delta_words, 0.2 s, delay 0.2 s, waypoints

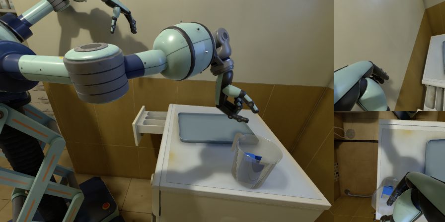R 232 211 374, 73 38 -57, -30 92 24, 12, tips 15 27 125, 15 66 126, 6 44 74, -10 41 66. L -206 34 847, 0 100 0, -76 0 -65, 96, tips 15 12 123, 21 -106 124, 4 -106 125, -13 -107 122. Camera 1312, 1 49 87, 100 -3 0

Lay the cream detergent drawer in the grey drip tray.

R right 0 tipaway 0 open 55t500467500i502532500m496537548r498523547 L left 1 tipaway 0
